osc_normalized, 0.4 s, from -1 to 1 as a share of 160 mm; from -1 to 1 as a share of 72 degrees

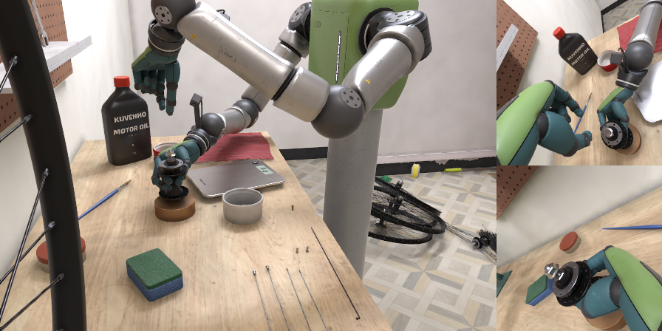R 593 196 81, 16 95 -28, 96 -22 -18, 5, tips 14 35 123, 24 52 125, 7 58 125, -10 41 58, -22 41 52. L 594 186 247, 1 0 -100, -20 98 0, 14, tips 15 -26 124, 16 -67 125, 6 -44 74, -10 -40 66, -21 -39 60. Camera 743 1043 469, -33 -86 -38, -93 36 0

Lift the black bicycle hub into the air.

[-0.004, -0.002, 0.118, 0.000, 0.000, 0.000, 1.00, 0.000, 0.000, 0.000, 0.000, 0.000, 0.000, 0.000, 0.000, 0.000, 0.000, 0.000, 0.000, 0.000, 0.000, 0.000, 0.000, 0.000, 0.000, 0.000, 0.000, 0.000, 0.72, 0.000, 0.000, 0.000, 0.000, 0.000, 0.000, 0.000, 0.000, 0.000, 0.000, 0.000, 0.000, 0.000, 0.000, 0.000]
